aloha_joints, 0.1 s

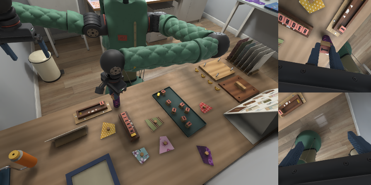R joints 161 74 -132 118 -63 106 -139, 537 -471 304, 0 0 -100, 0 -100 0, 110. L joints 103 15 -88 97 109 -91 27, 676 -163 151, -10 -6 -99, -82 -56 11, 23. Torso joints 451. Base. Camera 1091 -161 673, -61 18 -78, 22 97 5
[1.802, 0.255, -1.539, 1.689, 1.900, -1.582, 0.478, 0.21, 2.817, 1.291, -2.304, 2.062, -1.091, 1.857, -2.421, 1.00, 0.451, 0.000, 0.000, 0.000]

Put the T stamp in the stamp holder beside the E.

[1.767, 0.171, -1.530, 1.645, 1.900, -1.571, 0.369, 0.17, 2.816, 1.292, -2.305, 2.063, -1.092, 1.855, -2.421, 1.00, 0.453, 0.000, 0.000, 0.000]
